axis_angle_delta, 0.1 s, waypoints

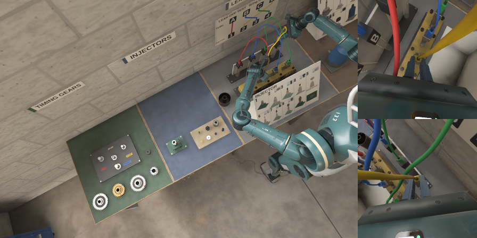R 680 -122 223, 24 46 -85, 88 -47 -1, 14. L 546 69 163, 12 -49 -86, -96 -27 1, 14. Base. Camera 92 653 1535, 31 -1 -95, -44 -88 -14

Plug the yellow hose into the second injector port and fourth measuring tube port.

right position: -0.4 -0.4 -0.6; gripper: 0.0
left position: 0.0 0.0 0.1; rotation: -0.10 -0.24 0.97 0.6; gripper: 0.0
base: 0.0 0.0 0.0
